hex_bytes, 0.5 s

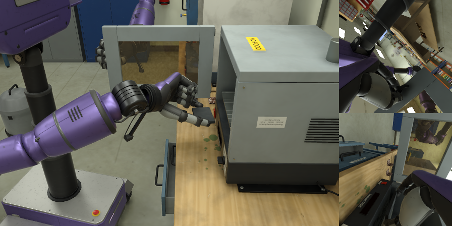R 108 586 942, 88 47 9, -10 -1 100, 63, tips 26 20 217, 27 140 219, 11 79 109, -18 75 98, -39 73 89. L -265 515 1260, 22 -18 -96, 97 -1 22, 0, tips 26 -67 217, 36 -90 218, 7 -93 219, -21 -95 212, -48 -94 191. Camera 772, -1 53 85, 100 1 0

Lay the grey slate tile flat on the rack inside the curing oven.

75091781A79E7F97CAB6D8008008008008008008008008008008008008008008007FF7FA7FC800800800FFF8008008008008008008007F480B800800800800800800
